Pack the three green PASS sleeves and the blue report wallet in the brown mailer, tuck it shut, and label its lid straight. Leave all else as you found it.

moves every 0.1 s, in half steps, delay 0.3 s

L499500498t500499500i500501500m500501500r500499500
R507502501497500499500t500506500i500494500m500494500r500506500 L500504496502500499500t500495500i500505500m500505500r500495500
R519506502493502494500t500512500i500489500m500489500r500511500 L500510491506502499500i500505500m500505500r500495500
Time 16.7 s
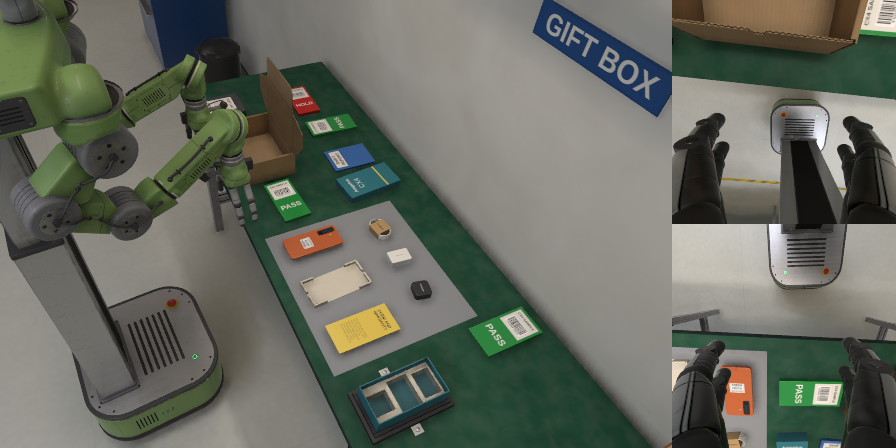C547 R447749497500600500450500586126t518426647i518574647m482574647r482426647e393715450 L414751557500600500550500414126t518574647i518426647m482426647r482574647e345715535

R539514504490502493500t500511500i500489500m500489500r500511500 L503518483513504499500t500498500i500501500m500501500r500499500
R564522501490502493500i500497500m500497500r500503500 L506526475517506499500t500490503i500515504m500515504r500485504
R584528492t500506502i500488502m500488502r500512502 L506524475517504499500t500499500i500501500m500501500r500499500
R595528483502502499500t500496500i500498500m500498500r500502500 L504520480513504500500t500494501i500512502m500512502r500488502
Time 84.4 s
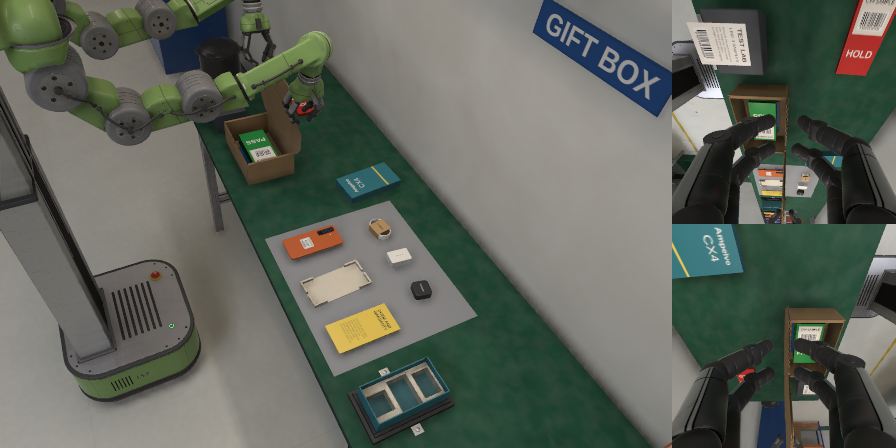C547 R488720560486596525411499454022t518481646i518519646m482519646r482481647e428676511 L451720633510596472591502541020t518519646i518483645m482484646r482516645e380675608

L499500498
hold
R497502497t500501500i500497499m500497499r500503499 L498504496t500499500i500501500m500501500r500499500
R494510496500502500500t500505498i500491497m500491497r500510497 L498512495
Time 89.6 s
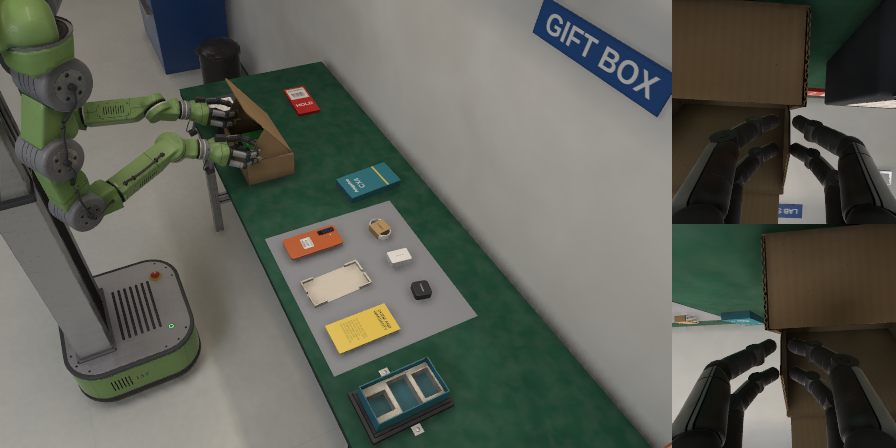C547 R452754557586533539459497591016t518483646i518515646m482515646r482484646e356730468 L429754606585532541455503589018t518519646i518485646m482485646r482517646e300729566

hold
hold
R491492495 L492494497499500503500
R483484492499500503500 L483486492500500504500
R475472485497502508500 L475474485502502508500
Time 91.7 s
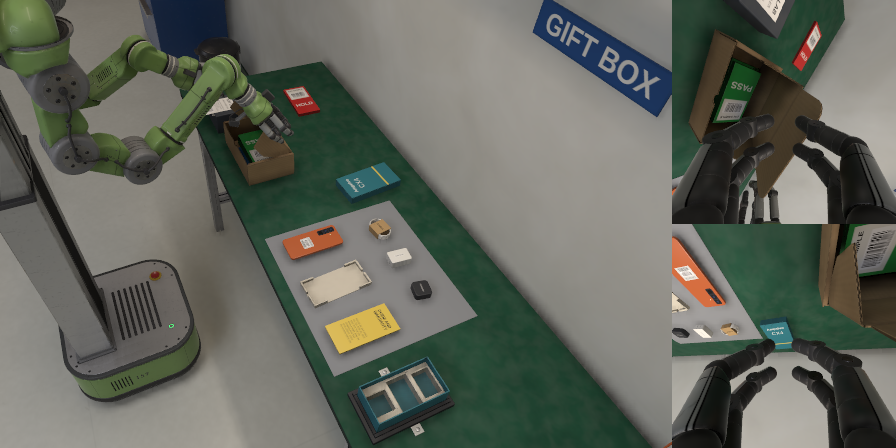C547 R478726549554583510469509595017t518483647i518516647m482517646r482483647e394712504 L425716588571562534536426557022t518519646i518481646m482481647r482519646e319720569

R469506582490490542500 L514482502515516513500
R470516580492500545500 L504492500507508506500
R473524567494506540500
R480524547498508529500
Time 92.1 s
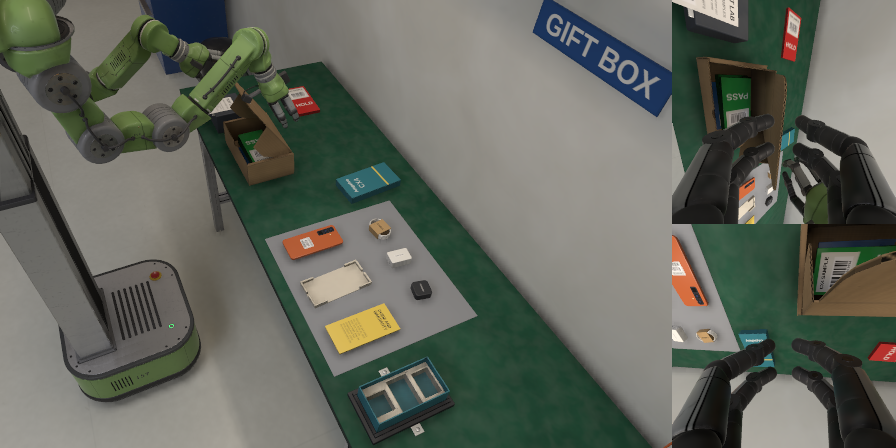C547 R476725566529596505455509589017t518483647i518516647m482517646r482483647e407697519 L431709588566568531560427532022t518519646i518481646m482481647r482519646e329713569

R487518526499506518500 L499498498
R493508510502504508500
hold
hold
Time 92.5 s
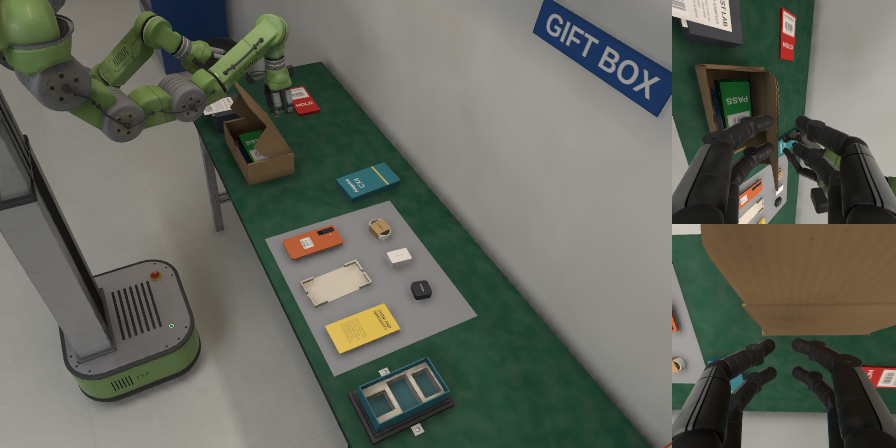C547 R470730579502600500457501590017t518483647i518516647m482517646r482483647e415687528 L432709588566568531562427530022t518519646i518481646m482481647r482519646e329713569

R498500496500500500500
hold
hold
hold
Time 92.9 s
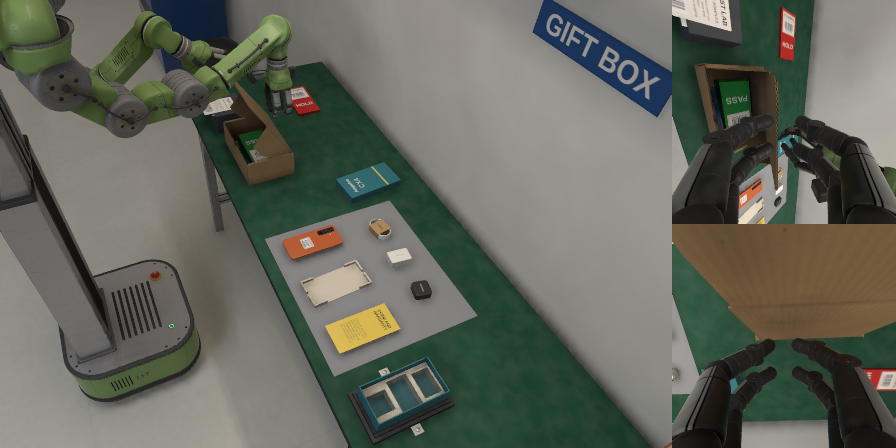C547 R470731580500600500458500591017t518483647i518516647m482517646r482483647e415686529 L432709588566568531562427530022t518519646i518481646m482481647r482519646e329713569

hold
L497498497
L497496497
R498498496
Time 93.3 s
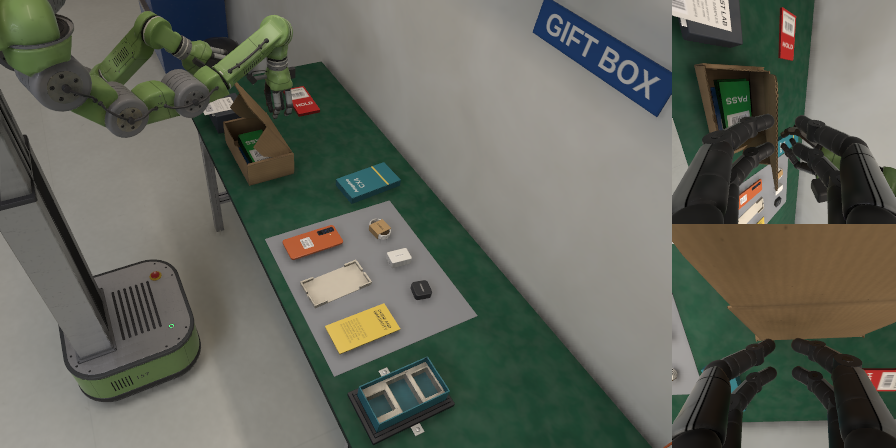C547 R470731580500600500458500591017t518483647i518516647m482517646r482483647e415686529 L432709588566568531562427530022t518519646i518481646m482481647r482519646e329713569

hold
hold
hold
L500506500502500499500t500499499i500502499m500503499r500497499
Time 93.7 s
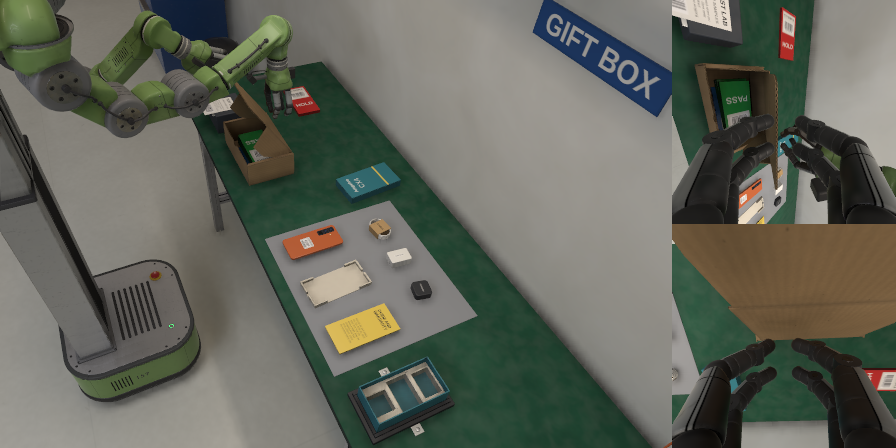C547 R470731580500600500458500591017t518483647i518516647m482517646r482483647e415686528 L432709588566568531562427530022t518519646i518481646m482481647r482519646e329713569

L503514501t500494498i500510497m500510497r500490497
L508522503501498497500t500496500i500504500m500504500r500496500
L513530505t500498501
R497498499 L514532507t500501501i500500501m500501501r500500501
L514530507t500491496i500514494m500515494r500485494
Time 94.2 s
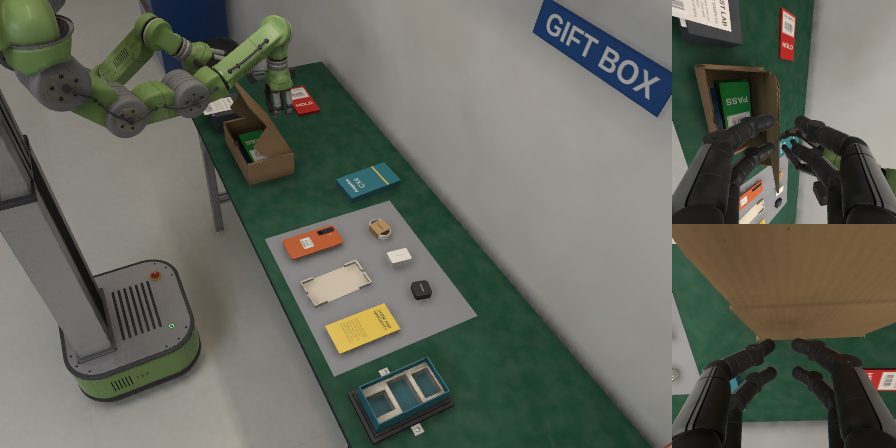C547 R470731580500600500458500591017t518483647i518516647m482517646r482483647e415686528 L433711589566568532561426529014t518516645i518486645m482487645r482513645e328714569

L511522504t500499501i500500501m500501501r500499501
L505512502t500498502i500501502m500501502r500502502
L501508502t500500502i500494503m500494503r500505502
L500502500t500496500
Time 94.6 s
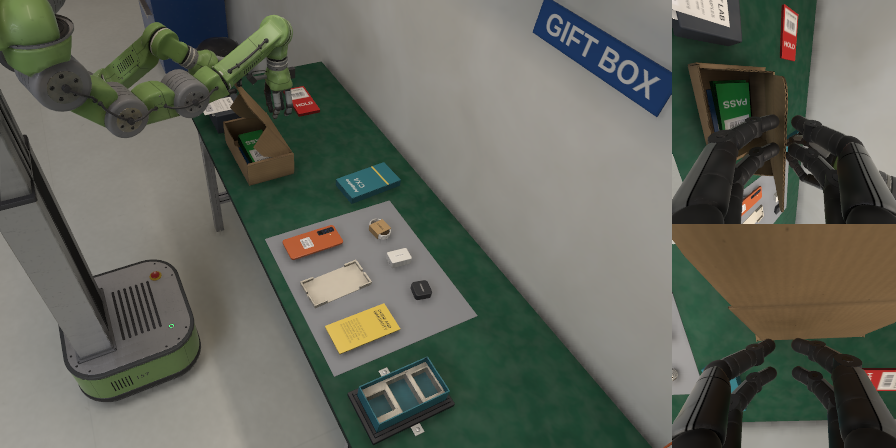C547 R470731580500600500458500591017t518483647i518516647m482517646r482483647e415686528 L436717590567567532561426530008t518513645i518489645m482490645r482510645e328716569

Lt500495500i500497500
Lt500497500
Lt500489495i500518493m500519492r500482493
Lt500479488i500533482m500534481r500467482
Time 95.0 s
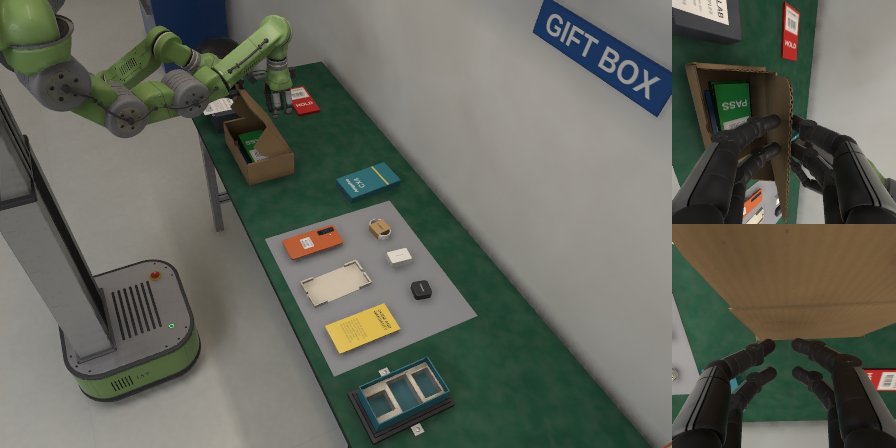C547 R470731580500600500458500591017t518483647i518516647m482517646r482483647e415686528 L437719591567567532560426530007t518510647i518487647m482488647r482513647e329716569

L497498497501500497500t500474482i500538474m500539472r500462473
L497498497505500491500i500534476m500536474r500466476
Re499490498 L494500496509498481500e488508499
L489506496515498469500i500533477
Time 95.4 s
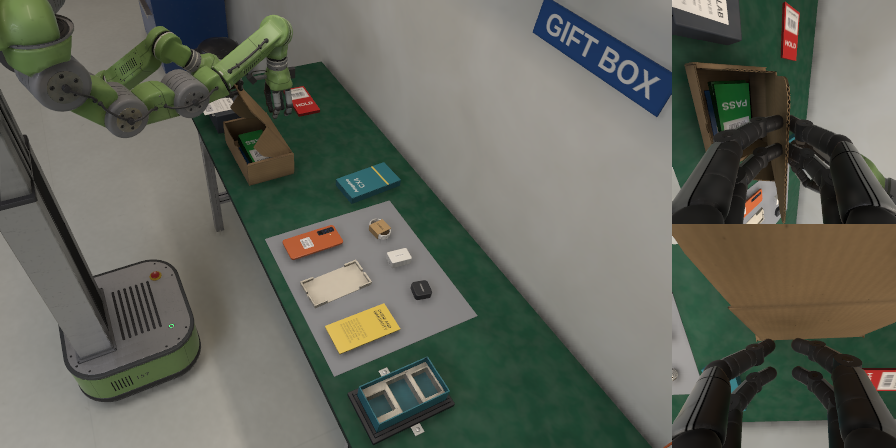C547 R470731580500600500458500591017t518483647i518516647m482517646r482483647e415686528 L437719591567567532560426529000t518506646i518493644m482493645r482507644e328716569

L487508495520500458500
L487510495523500450500
L487512495524500447500
L484518494524500447500
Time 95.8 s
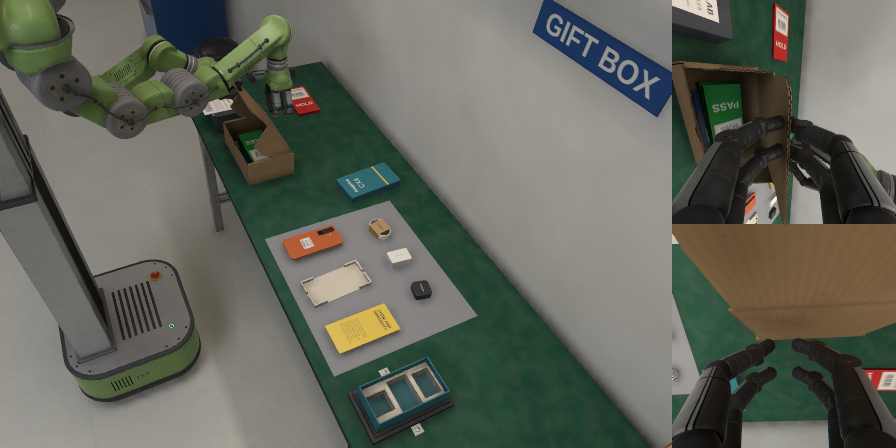C547 R470731580500600500458500591017t518483647i518516647m482517646r482483647e415685528 L436720591574556537551417525000t518506645i518494644m482494645r482507644e321720569

L481522491523500450500t500473482i500533478m500535475r500465474
L480530489520502458500
L481536487517502466500
L483538488514502472500
